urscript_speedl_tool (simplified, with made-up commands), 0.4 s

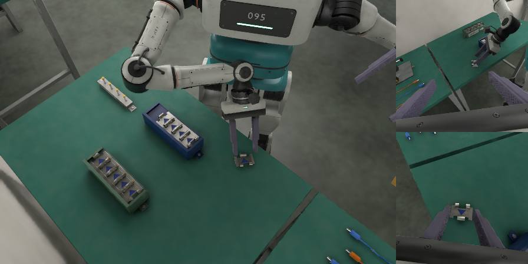R 149 888 468, 10 80 -59, -99 0 -16, 56. L 460 638 488, -73 61 -30, -34 6 94, 128. Base. Camera 1790, -1 86 52, 100 1 0

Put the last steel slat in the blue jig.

right: speedl(in_tool([-0.034, 0.002, 0.039, 0.01, 0.00, -0.01]), a=5)
right: rq_move(202)
left: speedl(in_tool([0.000, 0.000, 0.000, 0.00, 0.00, 0.00]), a=5)
left: rq_move(0)
set_base([0.000, 0.000, 0.000])
